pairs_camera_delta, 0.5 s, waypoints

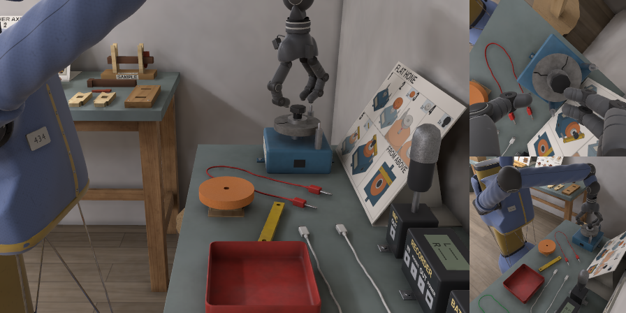R 160 -140 1245, 4 91 41, 82 -26 51, 51, tips 0 -37 161, 15 36 162, -15 36 162. Base. Camera 538, 0 -92 -39

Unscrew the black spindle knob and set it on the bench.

position x=+8 y=+20 z=+46 rotation rx=-1.1 ry=+5.9 rz=+5.1 thumb thumb_x=+0 thumb_y=+0 thumb_z=-1 index index_x=+0 index_y=+0 index_z=+0 middle middle_x=+0 middle_y=+0 middle_z=+0 | base forward=+0 left=+0 turn_left=+0.0
